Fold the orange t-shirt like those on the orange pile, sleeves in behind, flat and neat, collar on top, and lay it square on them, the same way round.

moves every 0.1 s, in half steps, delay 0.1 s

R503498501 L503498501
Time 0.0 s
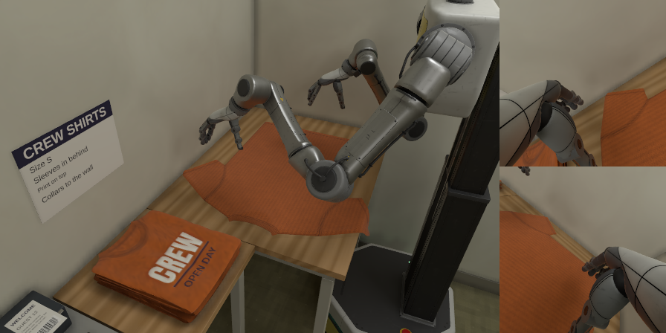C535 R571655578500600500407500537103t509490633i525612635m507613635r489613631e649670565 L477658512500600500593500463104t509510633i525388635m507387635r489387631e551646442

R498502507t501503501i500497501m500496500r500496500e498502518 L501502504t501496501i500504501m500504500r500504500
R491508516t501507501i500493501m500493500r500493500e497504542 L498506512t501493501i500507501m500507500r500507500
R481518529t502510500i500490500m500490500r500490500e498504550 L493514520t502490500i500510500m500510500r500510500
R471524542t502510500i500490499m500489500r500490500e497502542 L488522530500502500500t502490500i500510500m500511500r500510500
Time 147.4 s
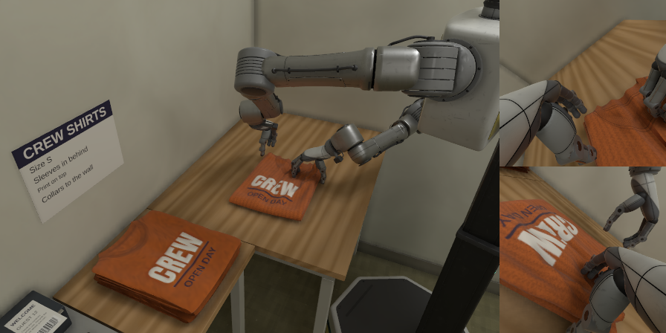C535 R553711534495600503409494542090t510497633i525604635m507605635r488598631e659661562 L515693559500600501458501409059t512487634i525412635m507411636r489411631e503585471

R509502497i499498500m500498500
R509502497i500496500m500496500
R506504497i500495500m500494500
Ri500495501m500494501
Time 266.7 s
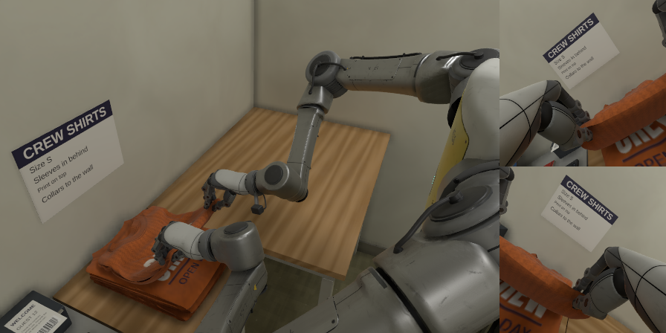C535 R471668446456588519419452535003t516536635i526554636m505556636r489554632e554594495 L452668401456588519581548466003t516462635i526443636m510442637r489447632e482623296

R496476502t506545477 L495476504t507454475
R495472503501500502500t506545477 L494472505501500502500t507454475
R491468504t506545477e496480502 L493468504501500502500t507454475e489482505
R489466505502500504500t506545477e494476501 L491464504t507454475e487478504
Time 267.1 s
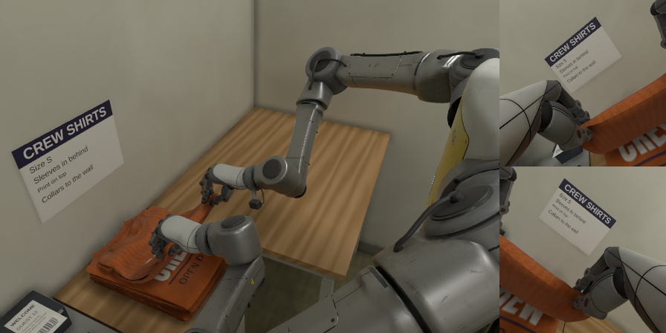C535 R470663447455587519420451534003t516536635i526554636m505556636r489554632e554591496 L450663402455587520580549466003t516462635i526443636m510442637r489447632e481620296

R487464506t506545477e494476501 L487462506502500504500t507454475e487478506
R487460506502502504500t506545477e497476504 L486462507t507454475
R486458507t506545477e496476502 L486460507500502504500t507454475
R486460507502500504500t506545477e496476502 L486458507t507454475
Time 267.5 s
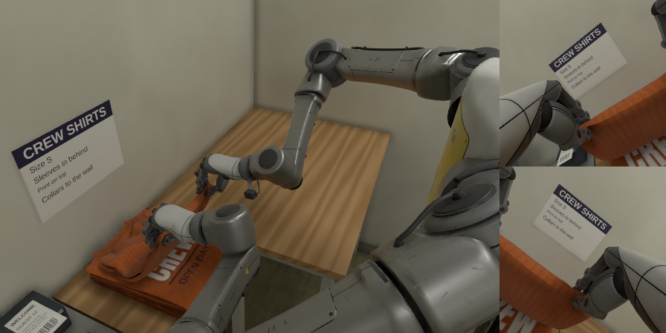C535 R466655448453586521421449534003t516536635i526554636m505556636r489554632e553585496 L447655403453586520579551466003t516462635i526443636m510442637r489447632e478615297

R484460508t506545477 L484460508501500502500t507454475
R484462508501500502500t506545477 L482460509501500502500t507454475
R481460507501500502500t506545477 L482462509502500504500t507454475
R479462508502500504500t506545477 L482462509t507454475
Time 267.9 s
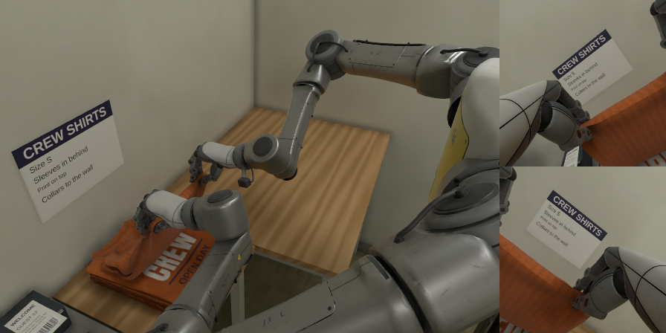C535 R462647450452585521422448534003t516536635i526555636m505556636r489554632e553580497 L443647405452585521578552466002t517461635i526443636m510442637r489447632e476611298

R478462511t506545477e495476498 L478460511502500504500t507454475m495517491
R478462511502500504500t506545477e495472498 L478462509t507454475
R478462511t506545477 L478464509t507454475
R477462511t506545477 L477462511502500504500t507454475e488474512
